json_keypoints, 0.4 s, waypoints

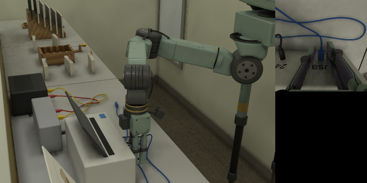R 707 177 66, 1 1 -100, -4 100 1, 27. Base. Camera 1025 1044 666, -32 -86 -39, -94 34 1
{"arm": {"points": [705.3, 174.9, 185.8, 707.6, 153.2, 65.5, 705.6, 200.0, 66.1]}, "base": [0.0, 0.0, 0.000]}

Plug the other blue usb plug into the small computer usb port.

{"arm": {"points": [692.9, 171.5, 235.2, 693.8, 150.8, 114.7, 694.7, 197.6, 115.7]}}
